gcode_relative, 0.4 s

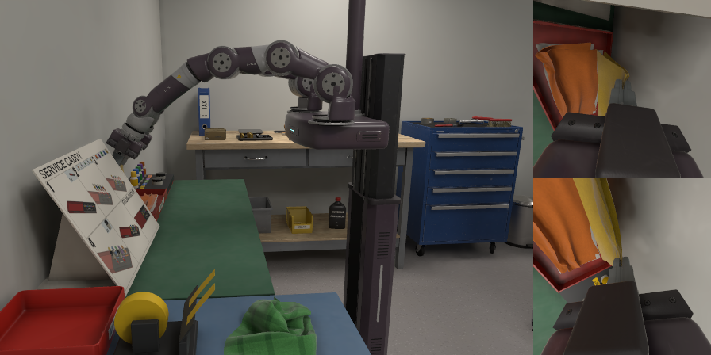R 714 -119 152, 53 -1 -85, 85 -1 53, 3. L 713 66 154, 53 -1 -85, 85 -2 53, 3. Base. Camera 390 1394 431, -11 -97 -22, -99 12 1

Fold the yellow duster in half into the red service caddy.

T1 G91 G1 X9.4 Y-1.6 Z-21.1 A-0.5 B-0.3 C0.0 S3.0
T2 G91 G1 X9.9 Y-0.9 Z-21.3 A0.0 B0.0 C0.0 S2.9
